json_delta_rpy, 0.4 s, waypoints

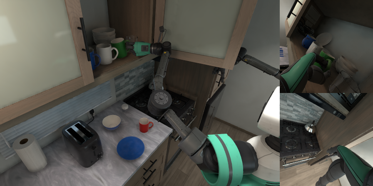R 585 -81 469, 0 0 -100, 100 0 0, 96, tips 15 -12 123, 21 106 124, 4 106 125, -13 107 122, -28 104 102. L 624 498 684, 84 51 -20, 48 -86 -15, 4, tips 18 -40 122, 22 -58 124, 7 -59 124, -10 -43 56, -22 -42 51. Camera -325 522 983, 82 -7 -56, -8 -100 0

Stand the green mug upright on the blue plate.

{"right": {"position": {"x": -0.7, "y": -1.1, "z": 0.1}, "rotation": {"roll": 0.1, "pitch": 0.0, "yaw": 0.0}}, "left": {"position": {"x": -7.2, "y": -7.2, "z": 32.1}, "rotation": {"roll": 2.9, "pitch": 1.7, "yaw": -0.4}, "grip": 0.00, "thumb": {"thumb_x": 0.1, "thumb_y": -24.2, "thumb_z": -11.6}, "index": {"index_x": -1.1, "index_y": 12.9, "index_z": -5.3}, "middle": {"middle_x": -1.2, "middle_y": 13.7, "middle_z": -6.8}, "ring": {"ring_x": -0.1, "ring_y": -0.2, "ring_z": -0.1}, "little": {"little_x": 0.5, "little_y": 0.4, "little_z": 0.3}}}
